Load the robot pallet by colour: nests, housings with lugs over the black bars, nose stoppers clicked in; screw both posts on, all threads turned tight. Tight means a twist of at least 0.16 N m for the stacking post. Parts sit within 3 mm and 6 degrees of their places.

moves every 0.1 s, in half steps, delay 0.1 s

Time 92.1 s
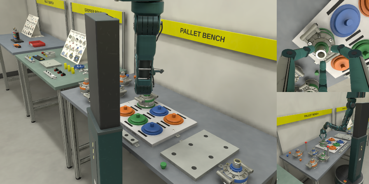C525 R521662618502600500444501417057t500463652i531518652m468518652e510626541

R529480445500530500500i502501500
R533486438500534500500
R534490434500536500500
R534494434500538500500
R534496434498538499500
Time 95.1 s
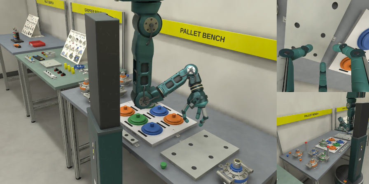C525 R576660513501600500456500590060t500462652i533519652m467519652e510630516

R534500434498538499500
R534500434497536501500
R536502435497536501500
R536502435500538500500
R534502434500538500500
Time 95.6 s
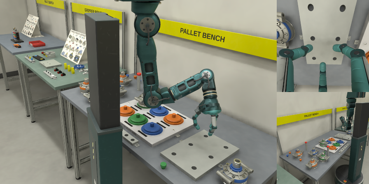C525 R586660495500600500491500600060t500462652i533519652m467519652e524629516

R534502434498538499500
R534502434498536499500
R534502434498536499500
R534502434497538501500
R533502436499538502500
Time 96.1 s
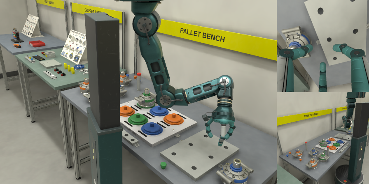C525 R595661477500600500526500597060t500462652i533519652m467519652e539624509

R533502436500536500500
R533504436498536499500
R531506441498534499500
R529506448500530500500
R523506458500524500500
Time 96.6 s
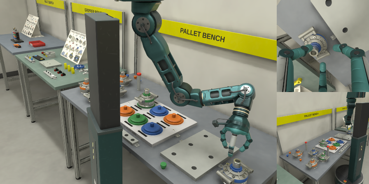C525 R603663462499600500553500585060t500462652i533519652m467519652e551618501

R517506466498520499500
R510508478498514499500
R507506488
R503504495500502500500
hold
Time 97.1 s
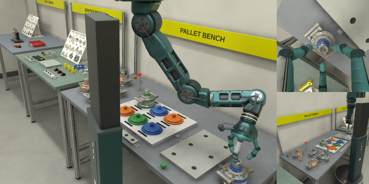C525 R607665455499600500564501577060t500462652i533519652m467519652e559612495

hold
R499508502t500502500i498499500m502499500
R499518502t500504500i496498500m504498500
R499528502t500504500
R500534500t500504500i496498500m504498500
